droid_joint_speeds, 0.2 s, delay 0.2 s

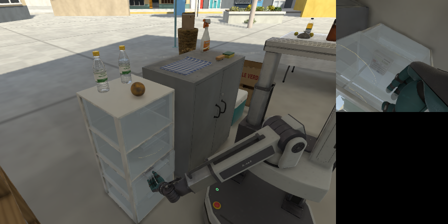R joints 39 59 105 -73 -55 -71, 369 -518 181, -25 -96 12, -3 -11 -99, 14, tips 15 29 122, 22 60 122, 4 56 123, -13 56 119, -29 58 108. Torso joints 302. Camera 870 53 1093, -63 -57 -53, -66 75 -1

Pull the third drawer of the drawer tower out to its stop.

[-0.41, -0.12, -0.103, 0.09, -0.28, 0.26, 1.00, 0.000, 0.000, 0.000, 0.000, 0.000, 0.000, 0.000, 0.000, 0.000, 0.000, 0.000, 0.000, -0.002, 0.011, 0.004, 0.000]
